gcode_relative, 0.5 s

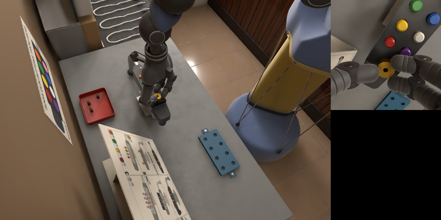R 609 -654 162, 4 6 -100, -97 25 -2, 11, tips 0 -20 159, 15 15 160, -15 13 161. Base. Camera 992 -527 769, -49 -12 -86, -33 94 6

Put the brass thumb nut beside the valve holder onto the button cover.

G91 G1 X0.2 Y0.1 Z-0.2 A-0.2 B3.6 C-53.7 S0.0
M100 (base) 0.0 0.2 0.0
